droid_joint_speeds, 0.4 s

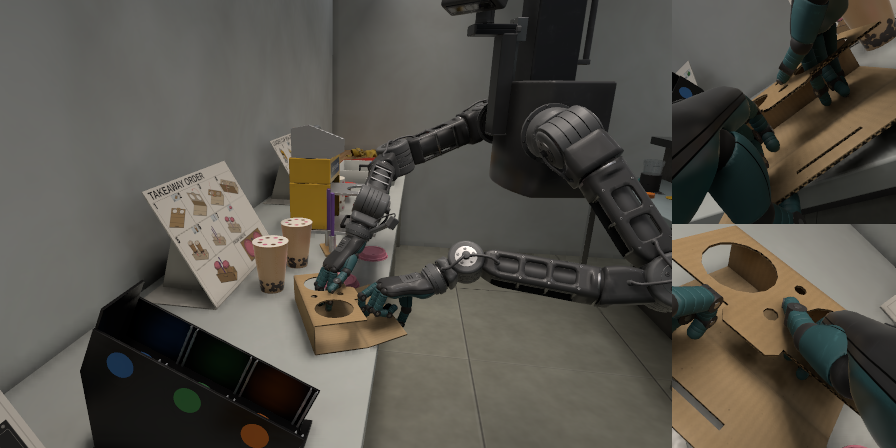R joints 70 -8 -93 69 -130 58 -120, 486 246 783, -16 9 -98, 87 49 -10, 0, tips 56 105 71, 21 103 125, 0 87 123, -12 105 121. L joints -35 36 3 132 -11 -41 48, 430 335 771, 43 6 -90, -89 -12 -43, 25, tips 16 -19 107, 16 -75 109, 6 -43 74, -10 -40 66. Torso joints 271. Camera 515 1173 1246, 0 -96 -30, -100 0 0

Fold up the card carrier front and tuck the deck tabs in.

[0.00, 0.01, 0.00, 0.01, 0.00, 0.00, 0.00, 1.00, 0.000, 0.000, 0.000, 0.000, 0.000, 0.000, 0.000, 0.000, 0.000, -0.001, -0.024, 0.005, 0.24, 0.36, 0.10, 0.02, 0.53, -0.12, -0.12, 0.75, 0.000, -0.002, -0.002, 0.001, 0.004, -0.003, 0.000, 0.000, 0.000, 0.000, 0.000, 0.000, 0.000]
